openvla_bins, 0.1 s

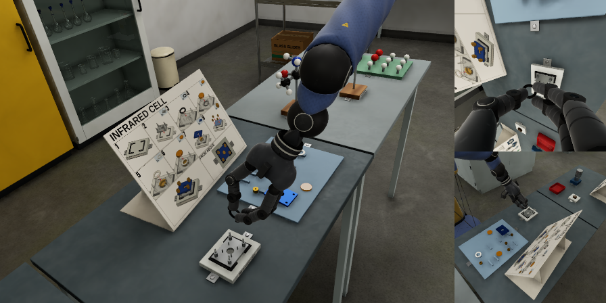R 29 128 817, -47 73 49, 72 64 -27, 7, tips 0 -15 177, 15 14 178, -15 13 178. Camera 684, -10 -82 -57

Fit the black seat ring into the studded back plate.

122 137 126 128 140 109 0 128 128 128 128 128 128 128 128 128
